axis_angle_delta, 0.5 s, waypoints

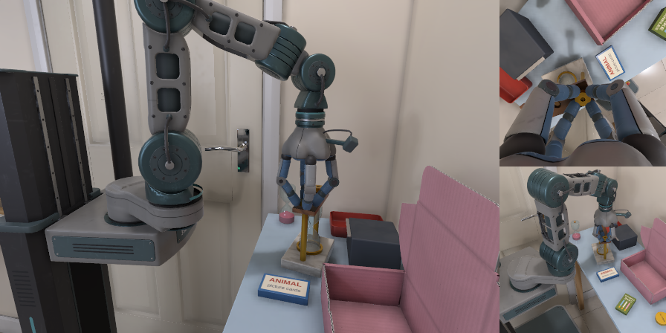R 460 -33 175, 0 0 -100, -100 0 0, 21, tips 0 -20 157, 20 0 157, 0 20 157, -20 0 157. Base. Camera 388 -638 406, -8 96 -26, 100 8 0

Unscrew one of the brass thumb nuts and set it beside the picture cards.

position: 0.0 0.0 0.1; rotation: 0.05 -0.37 -0.93 0.1; gripper: 4.0; thumb: 0.0 -0.9 0.0; index: 0.9 0.0 0.0; middle: 0.0 0.9 0.0; ring: -0.9 0.0 0.0
base: 0.0 0.0 0.0
